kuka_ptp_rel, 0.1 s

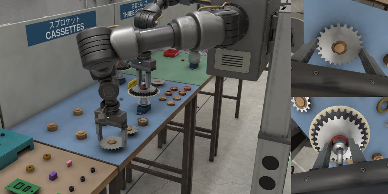R joints 101 -4 -116 95 -63 9 113, 467 9 133, 0 0 -100, 97 -25 0, 40. L joints 87 51 -119 113 -61 -14 60, 421 353 31, 0 0 -100, 100 2 0, 95. Torso joints 826. Base. Camera -190 1253 648, 43 -82 -38, -89 -46 0

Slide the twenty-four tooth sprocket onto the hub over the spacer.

R: PTP_REL {A1 -0.14, A2 0.03, A3 -0.10, A4 -0.06, A5 0.06, A6 -0.09, A7 -0.12}
R: GRIP(30.6)
L: GRIP(85.0)
